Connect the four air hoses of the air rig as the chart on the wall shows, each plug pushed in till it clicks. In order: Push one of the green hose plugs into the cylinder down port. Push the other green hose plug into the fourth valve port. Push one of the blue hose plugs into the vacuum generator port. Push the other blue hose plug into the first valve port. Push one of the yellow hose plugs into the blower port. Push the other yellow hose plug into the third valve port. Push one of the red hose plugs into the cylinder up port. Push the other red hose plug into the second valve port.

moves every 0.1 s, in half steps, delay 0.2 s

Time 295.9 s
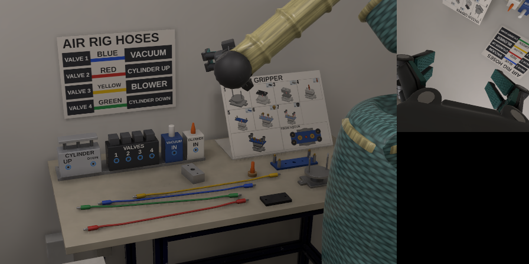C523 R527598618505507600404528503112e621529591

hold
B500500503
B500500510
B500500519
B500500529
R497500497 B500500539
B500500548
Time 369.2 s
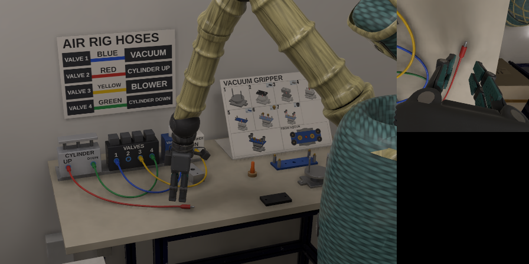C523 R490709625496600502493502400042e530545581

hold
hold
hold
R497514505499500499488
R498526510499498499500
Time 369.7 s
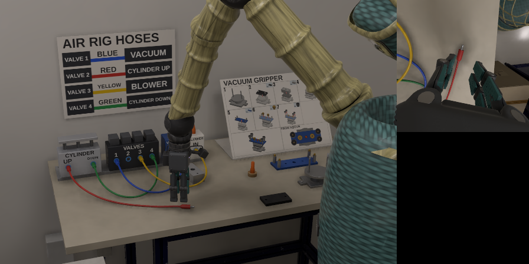C523 R490709625500600500492500400042e528547578

R498536513
R499538511
R501532507
R501524501
R500516500
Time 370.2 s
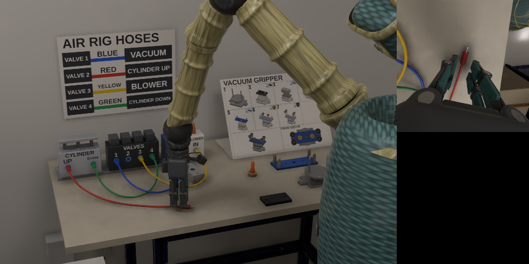C523 R490717628500600500492500400030e523552585

R500510500500500500470
R499508499
R499508499
hold
hold
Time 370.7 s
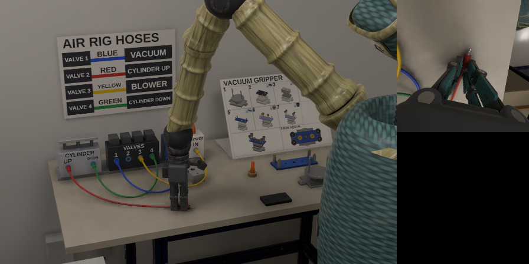C523 R490720628501600500492500400012e521554587

hold
R494482505501490501500
R488460513501478501500
R479446524500462500500
R470446532500450500500
R465454539500444500500
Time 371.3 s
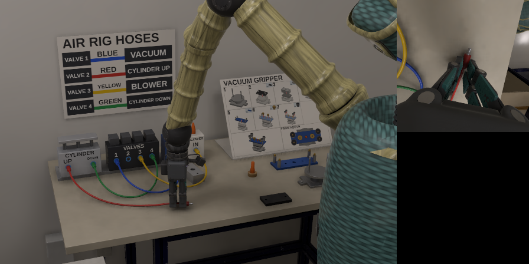C523 R488715630500600500504500400012e525551586

R462460542500442500500e524486543
R461466540500440500500
R461472540500440500500
R459480542500442500500
R458486543499442501500
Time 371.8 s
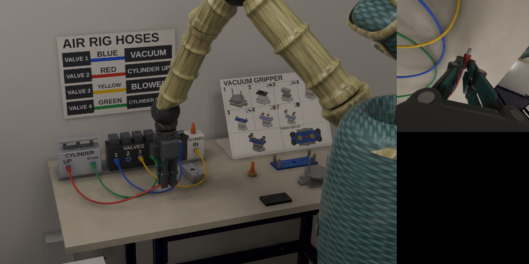C523 R478704640501600500554500416012e531548596

R455492545499442501500
R452494548501442501500
R446498553501442501500
R438502560501440501500
R433514573500442500500
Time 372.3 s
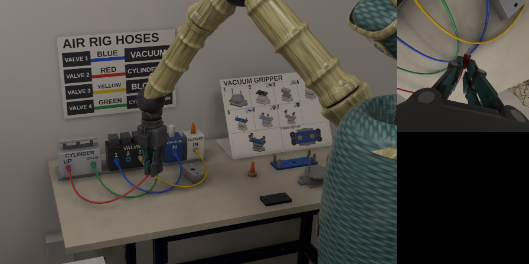C523 R466701653501600500590499457012e532553612

R433524578499442501500e490568589
R449534572500442503500e496566586
R470534556500444503500e501554571
R488524532501454501500e506534549
R498514513501464501500e509518532
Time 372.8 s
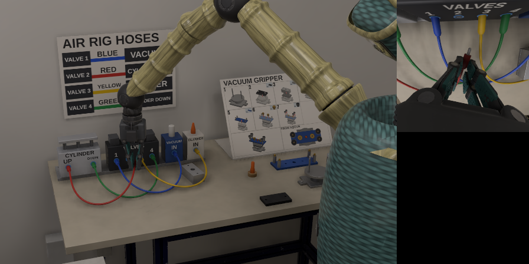C523 R451706670501600499600499505012e530566630

R501504501501480501500e508506515
R501500499
hold
hold
hold
